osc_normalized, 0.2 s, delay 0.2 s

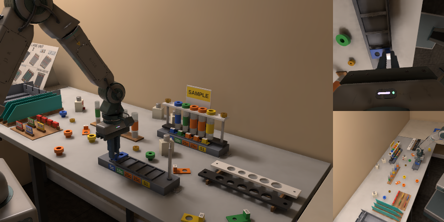R 481 32 64, 0 0 -100, -98 -22 0, 11. Base. Camera -10 -868 582, 59 74 -33, 78 -62 2

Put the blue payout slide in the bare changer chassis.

[0.010, 0.004, -0.011, 0.000, 0.000, 0.000, 0.88, 0.000, 0.000, 0.000]
